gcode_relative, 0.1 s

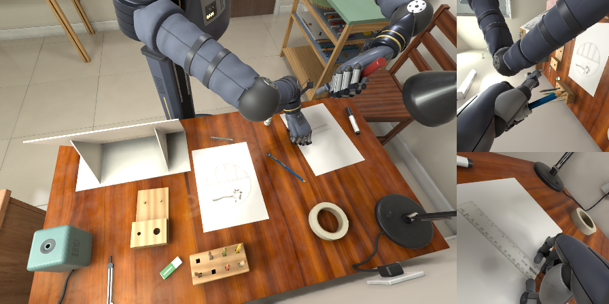R 503 -34 -4, 0 0 -100, 89 -45 0, 15, tips 17 26 106, 17 69 107, 6 44 74, -10 40 66, -21 39 59. L 569 -150 325, 33 -69 -64, 88 48 -6, 0, tips 65 -95 79, 22 -47 74, 5 -46 71, -12 -44 66, -29 -43 61. Base. Camera 487 -593 708, -22 45 -86, 88 48 3

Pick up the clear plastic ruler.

T1 G91 G1 X0.0 Y0.0 Z0.0 A0.0 B0.0 C0.0 S0.0
T1 M100 (thumb) -0.1 2.2 -1.0
T1 M100 (index) 0.4 -1.9 -0.2
T1 M100 (middle) 0.0 0.0 -1.0
T1 M100 (ring) 0.0 0.0 -1.0
T1 M100 (little) 0.4 0.0 -1.5
